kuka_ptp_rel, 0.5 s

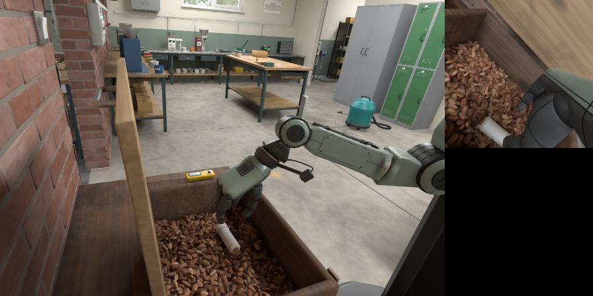R joints 27 10 96 13 -70 -33, 600 -208 129, 1 -14 -99, 100 5 0, 33, tips 19 20 149, 20 92 150, 8 53 89, -14 48 80. Torso joints 690. Camera 834 250 568, -34 -83 -43, -94 35 6

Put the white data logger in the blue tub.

PTP_REL {A1 -2.39, A2 -1.81, A3 -3.64, A4 -3.50, A5 6.75, A6 1.59}
